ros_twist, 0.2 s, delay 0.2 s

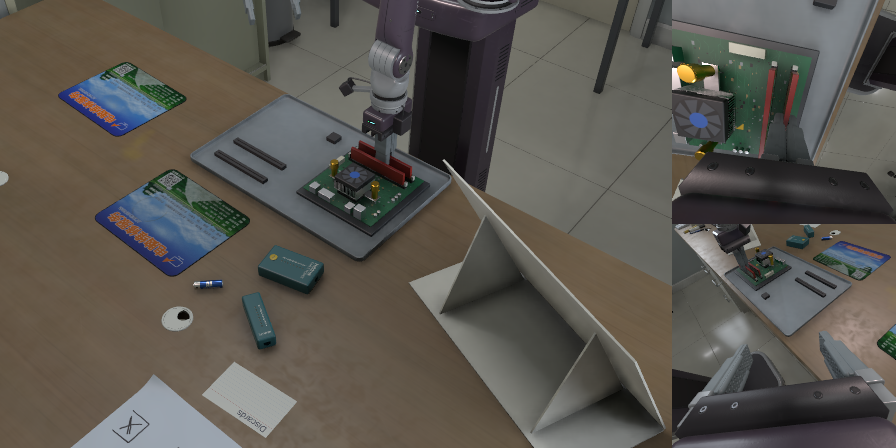R 275 -222 157, 40 70 -59, 88 -48 2, 94. L 368 208 51, 0 0 -100, -100 -8 -1, 5. Base. Camera 1269 980 1002, -51 -51 -69, -71 70 0

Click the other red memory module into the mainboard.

right_twist: {linear: {x: -0.002, y: -0.001, z: 0.001}, angular: {x: 0.00, y: 0.00, z: 0.00}}
right_gripper: {position: 0.094}
left_twist: {linear: {x: -0.002, y: -0.001, z: -0.012}, angular: {x: 0.00, y: 0.00, z: 0.00}}
left_gripper: {position: 0.000}
cmd_vel: {linear: {x: 0.000, y: 0.000}, angular: {z: 0.00}}
